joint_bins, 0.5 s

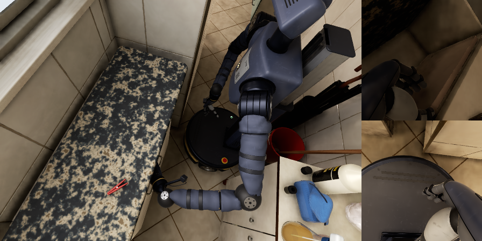R joints 8 33 -83 109 18 -68 111, 124 -31 480, -57 44 -70, 63 -31 -71, 96, tips 15 -12 123, 21 106 124, 4 106 125, -13 107 122, -28 104 102. L joints -31 56 19 89 -42 54 85, 407 434 702, 39 -39 -83, -59 58 -56, 36, tips 15 -21 125, 21 -71 125, 5 -72 125, -12 -72 122, -28 -74 109. Torso joints 561. Camera 295 610 1585, 2 -43 -90, -96 -26 10

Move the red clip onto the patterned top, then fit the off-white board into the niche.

128 128 128 128 128 128 128 255 128 128 128 128 128 128 128 128 128 128 128 128 128 128 128 141 126 118 133 119 97 145 87 127 127 127 128 128 128 128 128 128 128 128 128 128 128 128 128
